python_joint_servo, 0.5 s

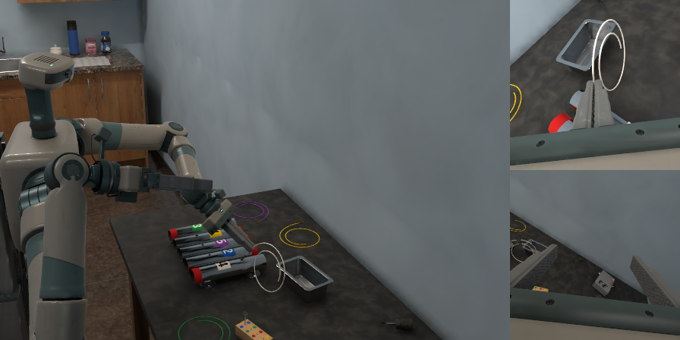R joints 16 71 61 141 -82 91 9, 393 -429 575, 92 25 -29, 35 -86 36, 128. L joints 75 35 -100 121 21 -59 67, 633 23 121, 65 -40 -65, -60 -80 -10, 1. Torso joints 744. Base. Camera 270 -1503 1085, 22 89 -40, 97 -23 2
right.servo_j([0.272, 1.244, 1.066, 2.463, -1.436, 1.589, 0.152])
right.gripper.move(0.128)
left.servo_j([1.302, 0.607, -1.745, 2.105, 0.367, -1.026, 1.173])
left.gripper.move(0.001)
torso.move(0.744)
base.move(0.000, 0.000, 0.000)

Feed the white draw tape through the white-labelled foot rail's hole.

right.servo_j([0.271, 1.243, 1.066, 2.464, -1.437, 1.590, 0.151])
left.servo_j([1.331, 0.641, -1.790, 2.057, 0.510, -0.869, 1.124])
left.gripper.move(0.000)
